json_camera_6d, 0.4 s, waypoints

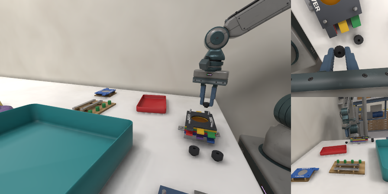R 234 20 531, -2 96 27, -82 -17 55, 23. Base. Camera 231, 2 -96 -28
{"arm": {"position": [0.234, 0.020, 0.531], "rotation": [-0.571, 0.212, -0.793, -0.821, -0.166, 0.547], "gripper": 0.023}, "base": [0.000, 0.000, 0.000]}

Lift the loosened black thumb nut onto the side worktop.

{"arm": {"position": [0.236, 0.063, 0.551], "rotation": [-0.983, 0.037, -0.181, -0.184, -0.272, 0.945], "gripper": 0.017}, "base": [0.000, 0.000, 0.000]}
